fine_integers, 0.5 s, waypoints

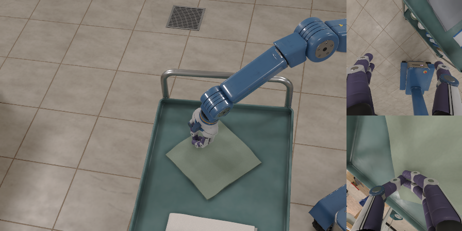R 727 -387 839, 12 -31 -94, -8 94 -32, 0, tips 0 -5 145, 12 4 146, -12 4 147. L 659 225 826, 0 0 -100, 0 -100 0, 126, tips 0 75 145, 12 -74 147, -12 -74 147. Camera 1274 558 2261, -29 -57 -77, -85 52 -7
72680,-38661,83922,-1455,29889,-4931,0,0,-500,14531,1151,426,14634,-1152,414,14656,65870,22503,82557,31414,1,-65,12610,0,7515,14544,1152,-7409,14653,-1151,-7409,14653

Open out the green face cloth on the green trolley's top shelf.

72237,-40584,83882,-1371,29188,1464,4168,0,-3020,14561,1152,2897,14652,-1151,2800,14650,65864,22498,82575,31414,1,-31,12610,0,7515,14544,1151,-7409,14652,-1152,-7409,14653
